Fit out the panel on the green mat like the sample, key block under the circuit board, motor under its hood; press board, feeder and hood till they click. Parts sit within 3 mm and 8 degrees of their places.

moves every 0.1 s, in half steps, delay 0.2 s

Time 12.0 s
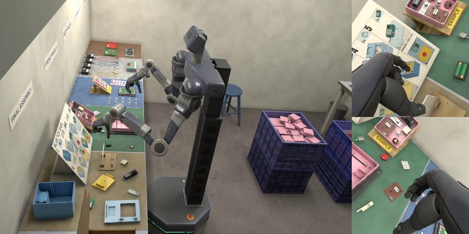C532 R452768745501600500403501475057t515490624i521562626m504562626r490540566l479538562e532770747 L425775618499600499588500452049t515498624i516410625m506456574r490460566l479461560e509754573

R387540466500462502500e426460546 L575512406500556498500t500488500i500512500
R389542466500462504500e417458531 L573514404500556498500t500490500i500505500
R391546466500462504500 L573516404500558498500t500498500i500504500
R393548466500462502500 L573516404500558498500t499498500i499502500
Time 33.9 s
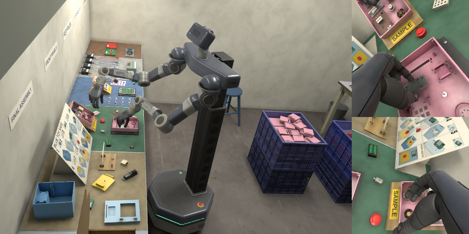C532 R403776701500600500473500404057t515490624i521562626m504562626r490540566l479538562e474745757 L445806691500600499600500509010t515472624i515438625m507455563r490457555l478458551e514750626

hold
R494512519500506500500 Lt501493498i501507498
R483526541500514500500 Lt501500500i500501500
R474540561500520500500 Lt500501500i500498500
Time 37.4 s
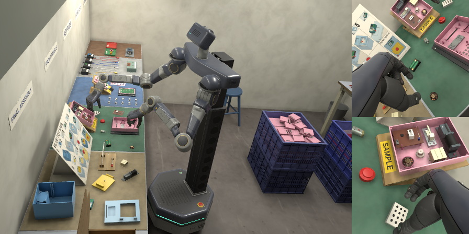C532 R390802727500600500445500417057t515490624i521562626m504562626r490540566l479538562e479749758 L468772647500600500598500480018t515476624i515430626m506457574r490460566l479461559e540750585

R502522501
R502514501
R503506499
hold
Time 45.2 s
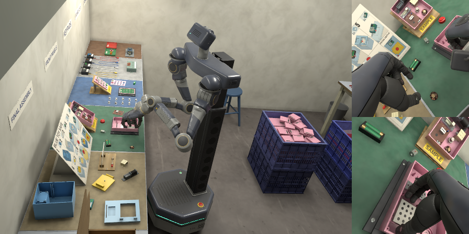C532 R456806689501600501400501491052t511494624i521562625m504560627r490540566l479538562e554769715 L468772647500600500598500480018t515476624i515430626m506457574r490460566l479461559e540750585

R501446503t503492499m500501499
R499420502t502493499m499498501e461516516 L502498501
R500404500t502497500e436524529
R504410502t500501501m499498501e431522525
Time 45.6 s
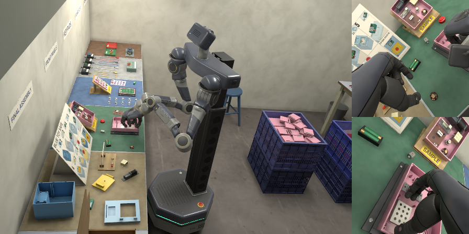C532 R456801689501600501400502491055t515492623i521562625m506564624r490540566l479538562e553769716 L468773647500600500598500480018t515476624i515430626m506457574r490460566l479461559e540750585

R505428504t499504501e459506478
R504436502t499504501e488486421
R503434499500500500500t500504501e496472396
R503430499e492460386
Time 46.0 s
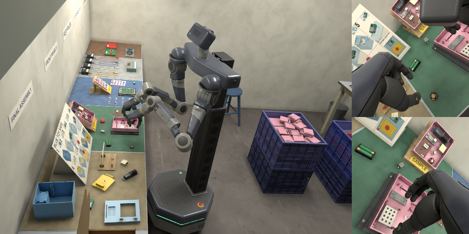C532 R456782690502600501400502491057t515490624i521562625m504562625r490540566l479538562e541773717 L468772647500600500598500480018t515476624i515430626m506457574r490460566l479461559e540750585

R502428501e489448382
R499444502m500501500e489452408
R499466502e492466447
R501486503e497484477
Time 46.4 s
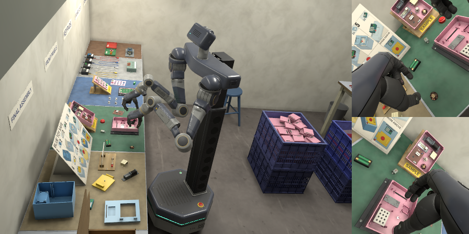C532 R456767689502600501400502491053t515494625i521562625m504562625r490540566l479538562e540765693 L468772646500600500598500480018t515476624i515430626m506457574r490460566l479461559e540750585

R503496503
hold
hold
hold
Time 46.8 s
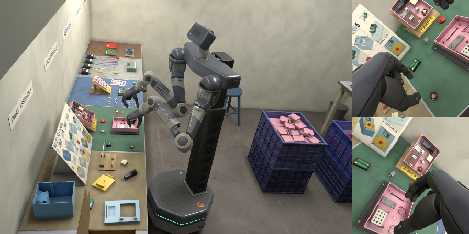C532 R456763689502600501400502491053t515494625i521562625m504563625r490540566l479538562e539760686 L468772647500600500598500480018t515476624i515430626m506457574r490460566l479461559e540750585

L502496501
Re504496506 L502492501e499490497
R502500501 L501488503e499484497
Re508492517 L501484503e500482500
R501502503e510492522 L502480501e500480500
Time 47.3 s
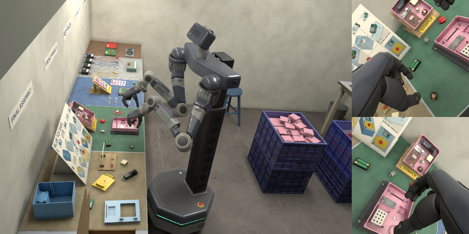C532 R456763689502600501400502491053t515494625i521562625m504563625r490540566l479538562e539760686 L468772646500600500598500480018t515476624i515430626m506457574r490460566l479461559e540749585

Re511488524 L502474501e500474500
Re514484530 L501470503e500470500
Re515482532 L501466503e500466500
Re516480535 L502464501e500464500
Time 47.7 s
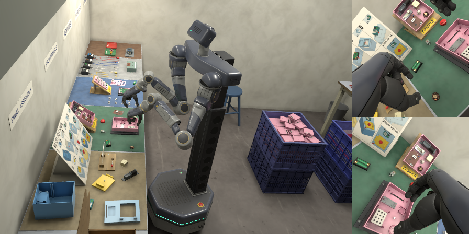C532 R456763689502600501400502491053t515494625i521562625m504563625r490540566l479538562e542758691 L468767646500600500598500480018t515476624i515430626m506457574r490460566l479461559e540744585

Re516476535 L502462501e500462500
Re516472535 L502460501e500460500
Re516470533 L501458503e497460501
Re516468529 L501456503e497458501
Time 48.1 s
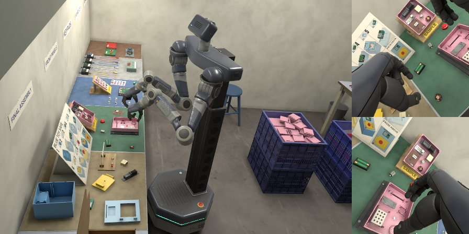C532 R456763689502600501400502491053t515494625i521562625m504563625r490540566l479538562e545753698 L468759646500600500598500480018t515476624i515430626m506457574r490460566l479461559e540736584

Re516464524 L502456501e498458499
Re516462518 L502456501e498458499
Re516460513 L502456501e497460501
Re516458509 L502456501e497460501
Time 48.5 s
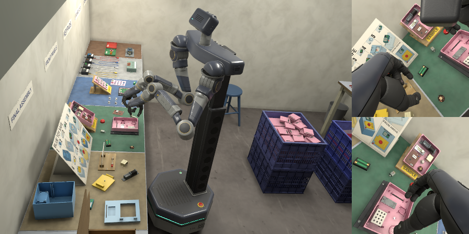C532 R456763689502600501400502491053t515494625i521562625m504563625r490540566l479538562e549746705 L468750647500600500598500480018t515476624i515430626m506457574r490460566l479461559e540727584

Re516456504 L502460501e500460500
R502498501e514456502 L501462503e500460500
Re513456501 L501466503e502462501
Re513456501 L504468502e504464502
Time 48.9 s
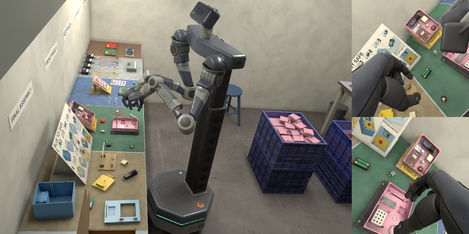C532 R456763689502600501400502491053t515494625i521562625m504563625r490540566l479538562e553737707 L468740646500600500598500480018t515476624i515430626m506457574r490460566l479461559e539718584

Re509462499 L502472501e504468500
Re506470500 L502474501e502474501
Re504478502 L502478501e500480500
L501484503e498484499
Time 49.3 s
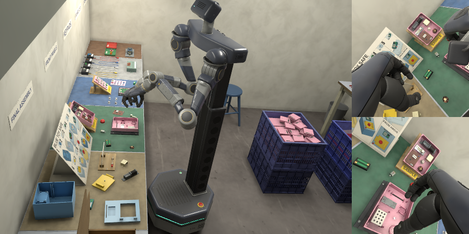C532 R456763689502600501400502491053t515494625i521562625m504563625r490540566l479538562e556727707 L468734647500600500598500480018t515476624i515430626m506457574r490460566l479461559e540710585

L501488503e498490499
hold
R502496501
hold
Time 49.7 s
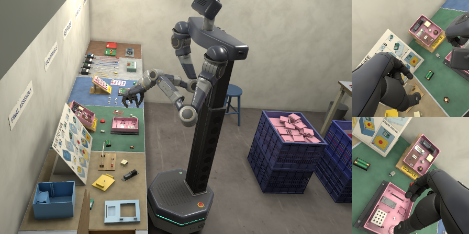C532 R456763689502600501400502491053t515494625i521562625m504563625r490540566l479538562e556723707 L468730647500600500598500480018t515476624i515430626m506457574r490460566l479461559e540707585

hold
hold
hold
R499496502
R494492498498496504500
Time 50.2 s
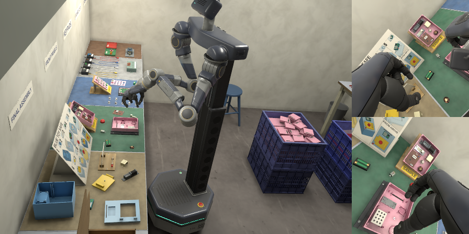C532 R456763689502600501400502491053t515494625i521562625m504563625r490540566l479538562e556723707 L468730647500600500598500480018t515476624i515430626m506457574r490460566l479461559e540707585

R485486494498492506500
R476480490497488507500
R471474486494484508500
R470468483493480510500e458524543
